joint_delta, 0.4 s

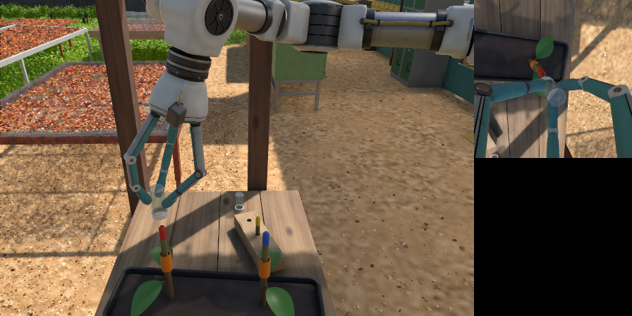R joints 88 31 -76 75 -105 88 -107, 689 -97 1065, 29 5 -96, 83 -51 22, 21, tips 0 -16 199, 13 8 199, -17 10 199. Torso joints 403. Base. Camera 595 392 1390, -6 -88 -47, -100 7 0

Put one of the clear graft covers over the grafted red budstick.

R486488489513482485526485t500506498i493497498m509495497 B500500500
